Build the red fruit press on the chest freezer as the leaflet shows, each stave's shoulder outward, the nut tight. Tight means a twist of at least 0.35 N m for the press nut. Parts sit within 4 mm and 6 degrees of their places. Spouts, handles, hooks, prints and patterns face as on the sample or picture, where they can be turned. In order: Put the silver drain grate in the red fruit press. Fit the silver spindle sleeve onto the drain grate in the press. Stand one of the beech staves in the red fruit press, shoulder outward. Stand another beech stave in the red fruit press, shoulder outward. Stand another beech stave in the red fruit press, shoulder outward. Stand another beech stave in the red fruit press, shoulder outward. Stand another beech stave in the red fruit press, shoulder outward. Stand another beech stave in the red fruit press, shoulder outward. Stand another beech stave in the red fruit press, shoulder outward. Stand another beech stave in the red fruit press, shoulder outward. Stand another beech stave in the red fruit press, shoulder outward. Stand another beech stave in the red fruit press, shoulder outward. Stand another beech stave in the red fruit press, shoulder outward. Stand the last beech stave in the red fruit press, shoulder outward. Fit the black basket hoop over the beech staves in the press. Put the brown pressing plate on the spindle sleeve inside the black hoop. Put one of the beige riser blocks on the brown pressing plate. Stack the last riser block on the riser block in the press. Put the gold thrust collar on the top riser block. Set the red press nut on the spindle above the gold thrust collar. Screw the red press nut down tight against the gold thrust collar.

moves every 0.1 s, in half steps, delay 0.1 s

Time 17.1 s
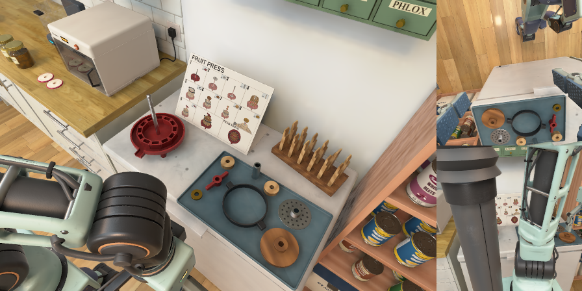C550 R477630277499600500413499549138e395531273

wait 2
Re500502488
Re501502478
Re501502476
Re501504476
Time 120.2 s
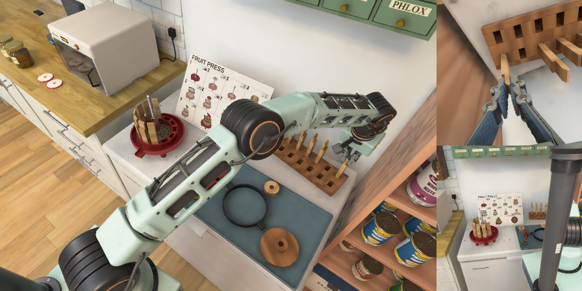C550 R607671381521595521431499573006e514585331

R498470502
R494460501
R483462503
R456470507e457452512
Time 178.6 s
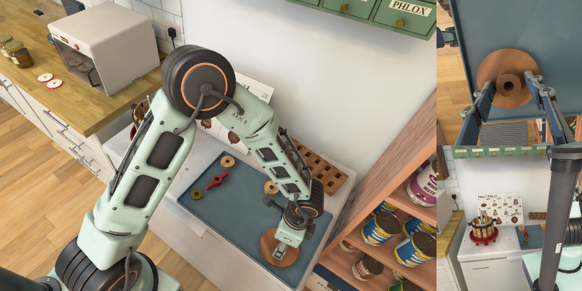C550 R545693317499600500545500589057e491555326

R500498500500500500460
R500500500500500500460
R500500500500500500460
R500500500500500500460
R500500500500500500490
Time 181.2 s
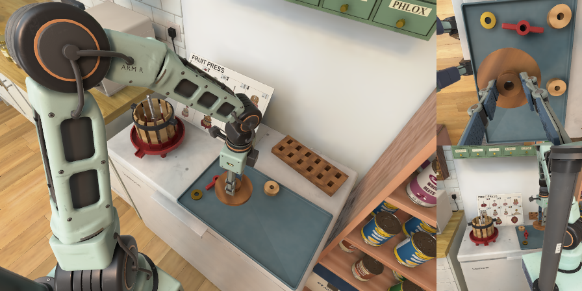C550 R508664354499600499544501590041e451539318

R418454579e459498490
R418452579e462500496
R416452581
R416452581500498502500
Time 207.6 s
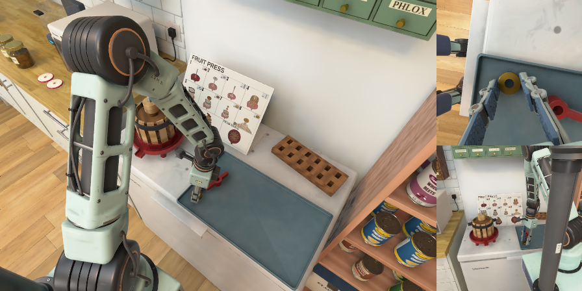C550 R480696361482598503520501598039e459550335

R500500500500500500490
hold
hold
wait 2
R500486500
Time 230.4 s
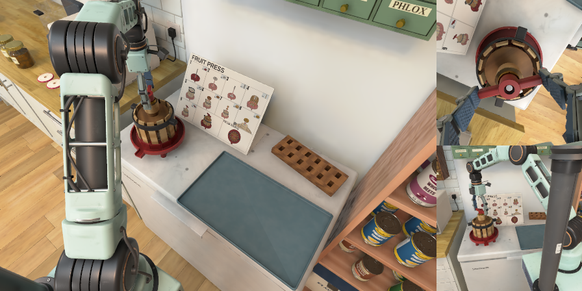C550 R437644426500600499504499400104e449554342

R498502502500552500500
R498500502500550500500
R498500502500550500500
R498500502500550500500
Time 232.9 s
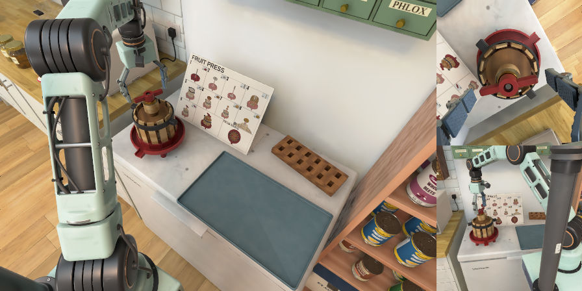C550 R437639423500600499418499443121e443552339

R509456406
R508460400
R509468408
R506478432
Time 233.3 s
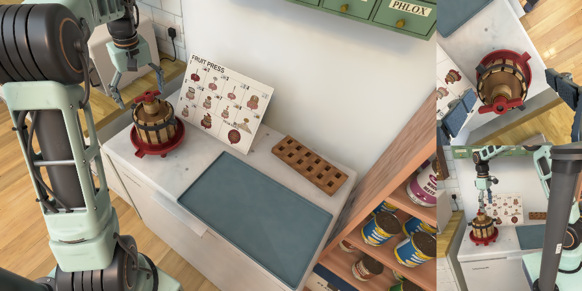C550 R438630404500600500418500443121e445541321

R503486456
R500494480
hold
R500500500
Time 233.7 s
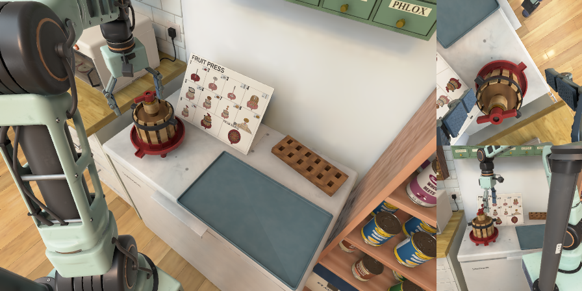C550 R439628395500600500418499443121e446536311

hold
hold
hold
hold
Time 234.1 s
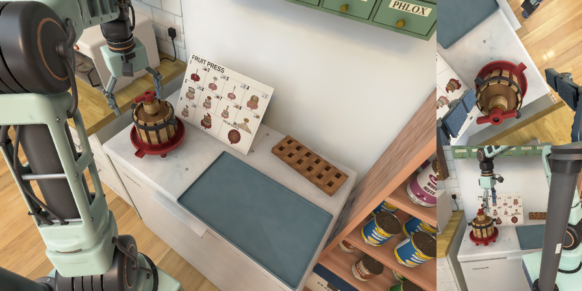C550 R439628395500600499418499443121e446536311

hold
hold
hold
hold
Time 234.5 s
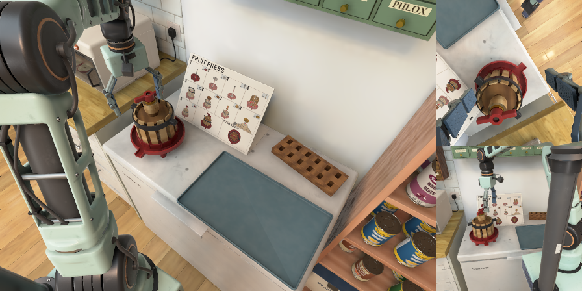C550 R439628396500600499418499443121e446536311

done
